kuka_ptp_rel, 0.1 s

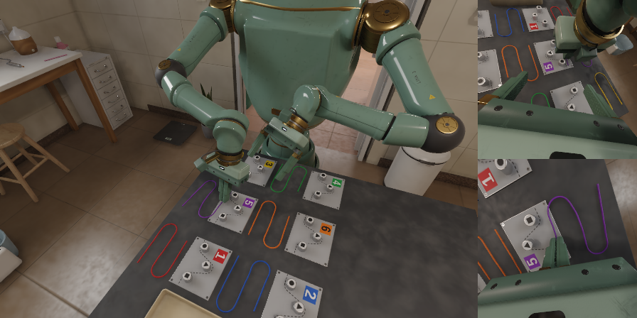R joints 79 10 -90 83 85 -98 -67, 532 -3 817, 26 -2 -96, -12 -99 -1, 1. L joints 64 41 -87 138 41 -95 -79, 427 72 888, 66 -30 -68, -42 -91 0, 110. Torso joints 286. Camera 896 276 1374, -63 -39 -67, -49 87 -4

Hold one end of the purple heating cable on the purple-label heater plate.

R: PTP_REL {A1 0.06, A2 0.14, A3 -0.01, A4 0.18, A5 0.12, A6 -0.14, A7 0.33}
R: GRIP(11.1)
